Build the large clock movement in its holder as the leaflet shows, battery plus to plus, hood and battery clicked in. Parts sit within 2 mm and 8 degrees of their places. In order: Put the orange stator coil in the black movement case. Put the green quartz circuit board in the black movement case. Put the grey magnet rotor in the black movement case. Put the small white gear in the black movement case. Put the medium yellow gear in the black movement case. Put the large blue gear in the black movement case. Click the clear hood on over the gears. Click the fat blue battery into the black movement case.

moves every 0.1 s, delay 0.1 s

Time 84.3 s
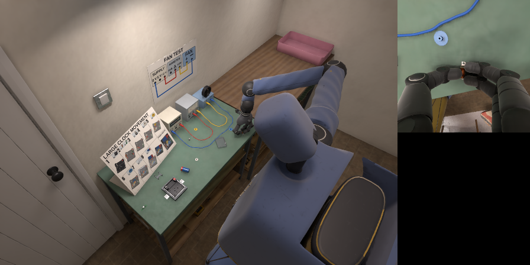C550 R571809514500600501585500552003t500485658i515511660m485511660e672683506

R500497499
R500496499
R500494498
R500492498
R500490499
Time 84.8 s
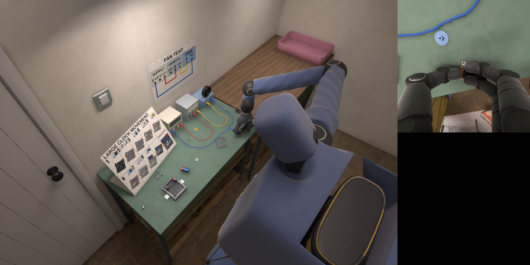C550 R572807514500600501585500552003t500485658i515510660m485511660e672683506

R500489499
R500490499
R500491498
hold
R500497499
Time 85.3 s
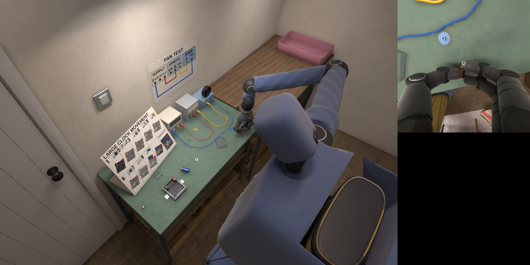C550 R571803514500600501585500552003t500485658i515510660m485510660e673682505

hold
hold
R499497497
R497494496500499500500
R493490491
R488488486500499500500
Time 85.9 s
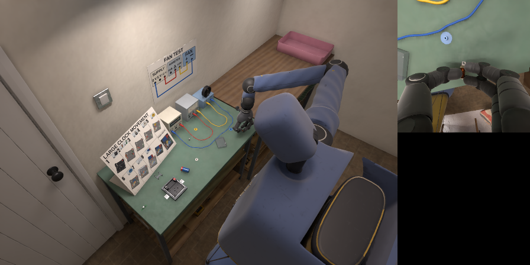C550 R570801513500600501585500553003t500485658i515510660m485510660e672682506

R480486479500498499500e485496510
R474484473500497499500e477497513
R469485468500497499500e470498516
R465488463500497500500e463500517
R462489461500497500500
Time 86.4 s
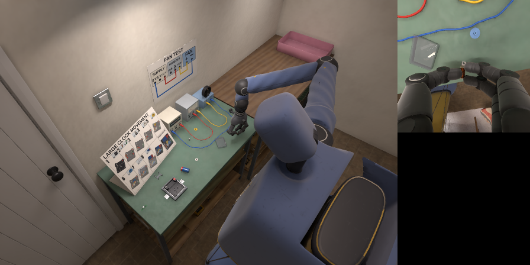C550 R556794498500600501582499557003t500485658i515510660m485510660e657681513

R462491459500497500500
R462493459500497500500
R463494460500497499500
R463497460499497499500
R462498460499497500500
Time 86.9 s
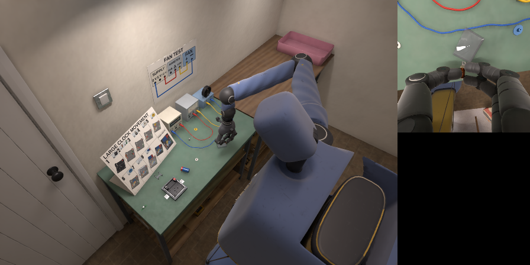C550 R535791476501600501579498562003t500485658i515510660m485510660e627683523

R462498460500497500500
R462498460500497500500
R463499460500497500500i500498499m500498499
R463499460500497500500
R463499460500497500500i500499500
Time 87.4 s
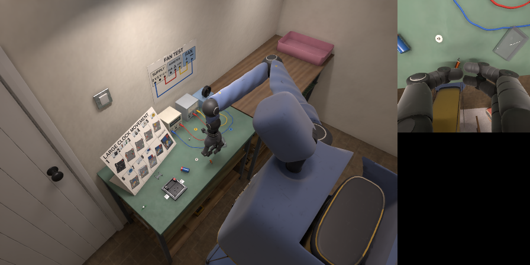C550 R515791455502600502575498566000t500487657i515508659m485509659e590687524

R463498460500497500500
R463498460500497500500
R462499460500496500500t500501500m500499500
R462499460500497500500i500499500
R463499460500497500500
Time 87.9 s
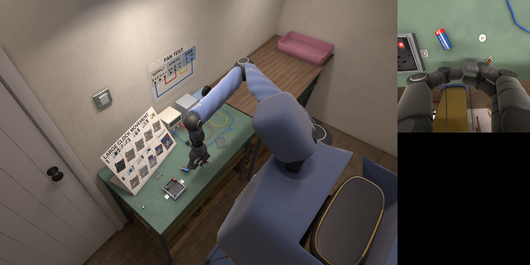C550 R494791433502600502571497570000t500488657i515508659m485508659e553687516

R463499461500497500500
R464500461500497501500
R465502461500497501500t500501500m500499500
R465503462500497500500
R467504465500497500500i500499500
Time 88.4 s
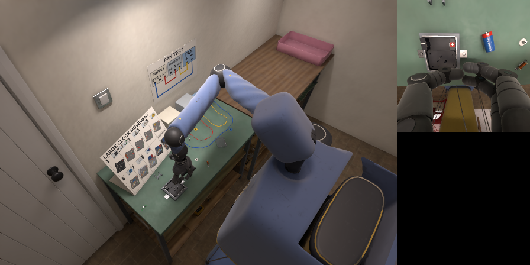C550 R475792412503600502567496574000t500489657i515507659m485507659e524688501

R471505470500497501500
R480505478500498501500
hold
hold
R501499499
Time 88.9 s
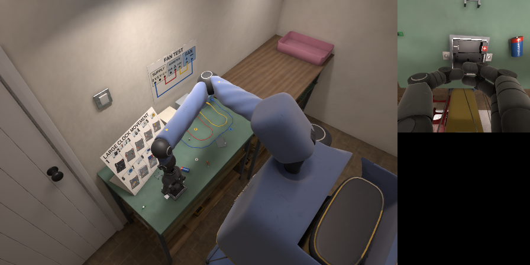C550 R466794404503600503565496576000t500489657i515506659m485507659e514690494

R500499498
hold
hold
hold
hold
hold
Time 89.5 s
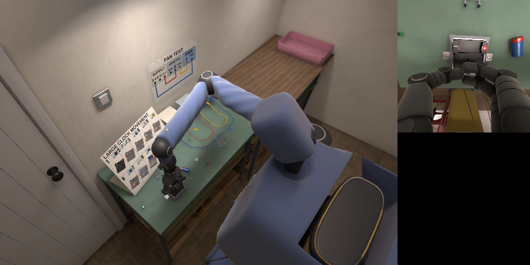C550 R466794403502600502565497576000t500489657i515506659m485507659e513690494

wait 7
R501496500e502494502
R503492501500501501500t500497501i500504501m500504501e504483505
R508485506500504504500t500492501i500510501m500510501e511466511
R514480512500507506500t500489502i500513501m500513501
R521476519500510508500t500492501i500511500e528437519
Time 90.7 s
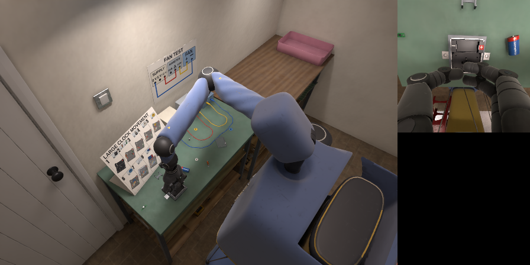C550 R468792405500600503567498574001t500486658i515510660m485510660e515682495

R528477524500512508500e533422518
R535476532500514507500t500498500e547438524
R540481535499515505500e560474531
R541490537500514503500e561493531
R540494538500514501500e560498527
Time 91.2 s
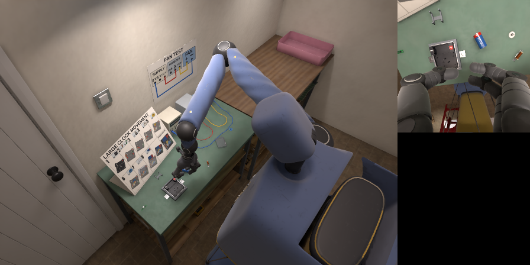C550 R483780420487599504582508557020t500478659i515520660m485520660e536655507

R539500537499514499500e560502523
R538507534499514497500
R534516531498513495500
R529523527497513493500
R524531522497511493500
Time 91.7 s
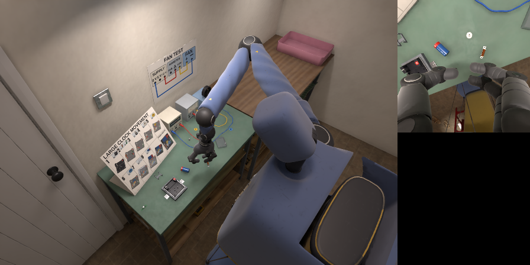C550 R505784442492600504595507532020t500478659i515521660m485520660e570660521

R518536518497509494500e524524507
R512534511498506496500
R507527506499504498500
R504518502
R502510499
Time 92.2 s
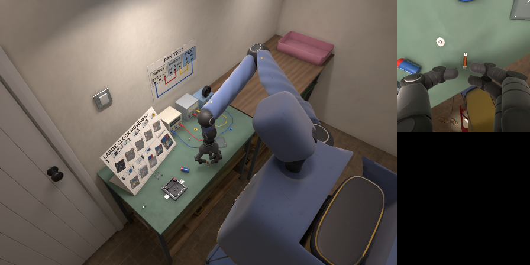C550 R513802449500600500598500519020t500478659i515521660m485520660e577672523

R500504499
R499500499500500500500
hold
hold
R500501501
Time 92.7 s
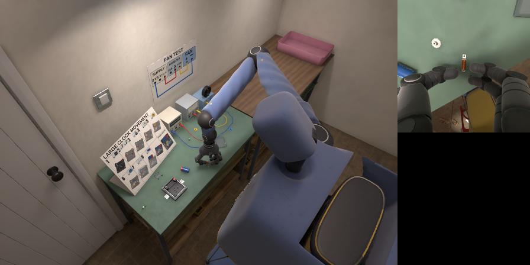C550 R513804449500600500598500519020t500478659i515521660m485520660e577673523

R499503504500499500500
R499504505
R500505504501499500500
R500505501
R499505499
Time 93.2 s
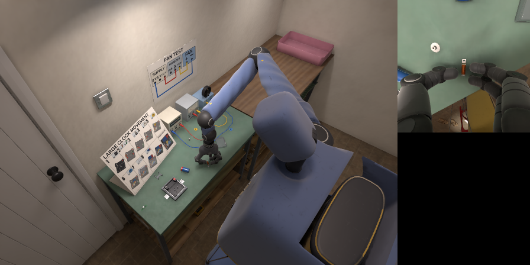C550 R513806452500600500598500520020t500478659i515521660m485520660e578674523

R499505499
R500505499
R501505499
R500504498
R500503498
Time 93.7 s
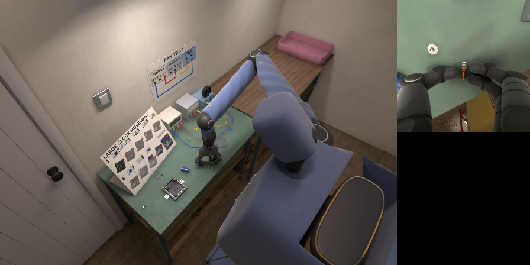C550 R513810452500600500598500520020t500478658i515521660m485520660e578677523

hold
hold
R500498498m500501501
R500495498t500505501i500496501m500497501
R500495499m500495500
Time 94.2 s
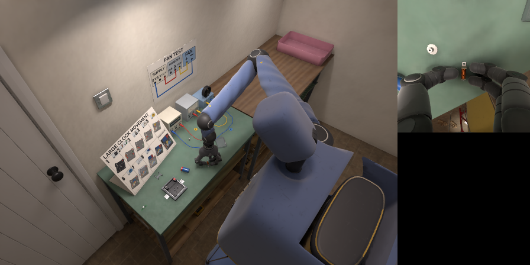C550 R513809452500600500598500520019t500479659i515520660m485520660e578677523

Rt500505500i500495500
Rt500504500i500494500m500495500
Rt500503500i500494500m500495500
Rt500503500i500495500m500495500
Rt500504500i500494500m500495500
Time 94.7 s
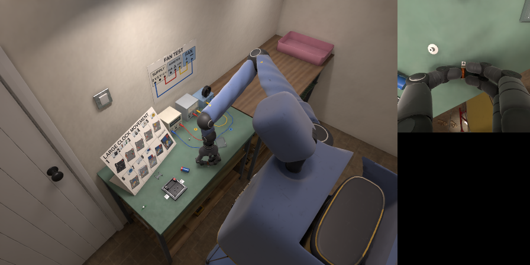C550 R513809452500600500598500520005t500485659i515512661m485513660e578676523

Rt500500499i500499499m500500499
Rt500501498i500499499m500499499
Ri500499498
Rt500503498i500498499m500498499
Rt500503499
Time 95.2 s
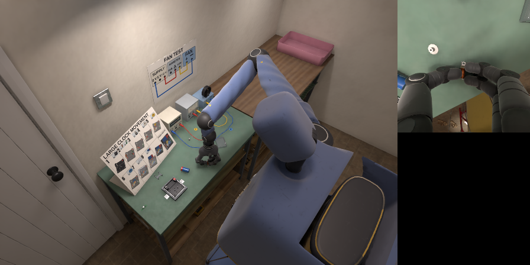C550 R513809452500600500598500520004t500485658i515511660m485512660e578676523

hold
hold
R500498498
R500496498
R500494499
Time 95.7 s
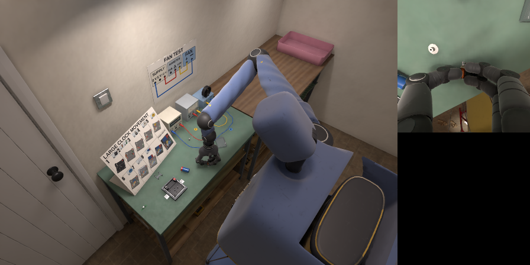C550 R513808452500600500598500520003t500486659i515511660m485511660e578676523

R500492499
R500491499
R500490499
R500490498
R500491498e503493500
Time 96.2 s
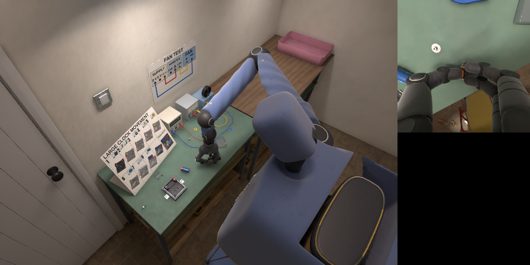C550 R513804452500600500598500520003t500486659i515511660m485511660e579673523

Re503494501
R500497499
hold
hold
R499496498500499500500
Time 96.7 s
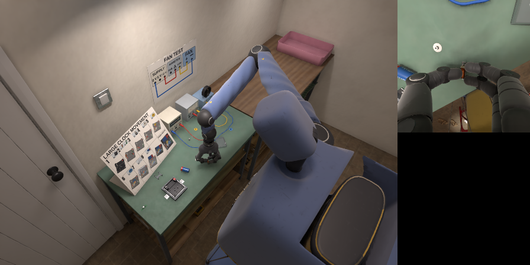C550 R513803452500600500598500520003t500486659i515511660m485511660e578671523

R497494496
R493491491500497500500
R488489486500494500500
R482487481500491500500
R476486475501489499500e463490492
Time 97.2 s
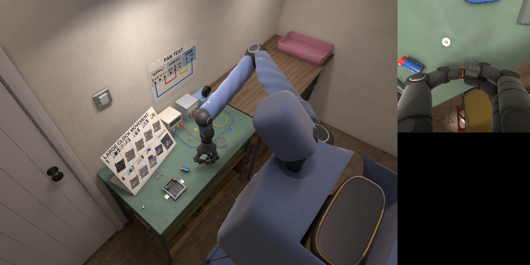C550 R509799448500600500596500527003t500486659i515511660m485511660e574670522

R470487470501488499500e451491486
R466489465500487499500e447493482
R464491463500487499500e449495482
R464494463500488500500e449498478
R464497463500488500500e450499476
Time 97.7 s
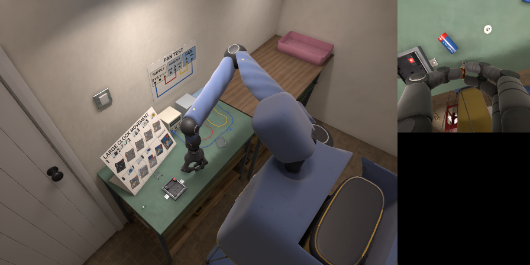C550 R490794428502600501586498551003t500486659i515511660m485511660e540665511

R464498463500488500500
R464500463500488500500
R465501465500488500500
R469501468500487500500
R473502472500488500500
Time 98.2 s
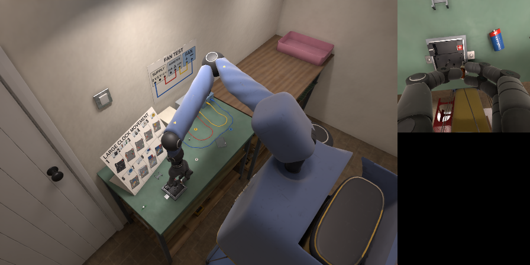C550 R471794410502600502572497569003t500486659i515511660m485511660e515666495

R479504478500490500500
R484505483500492500500e483502486
R489504488500495500500
R494502492500497501500
R497501496
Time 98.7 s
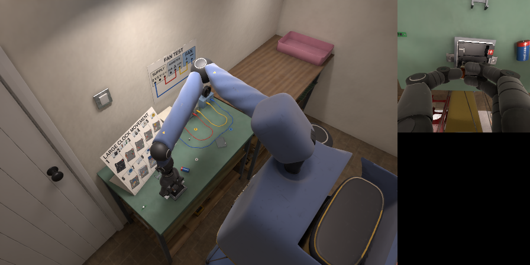C550 R463797401503600502562497578003t500486659i515511660m485511660e505667487

R499501498
hold
hold
hold
R501505499500499500500
R501511499500497500500
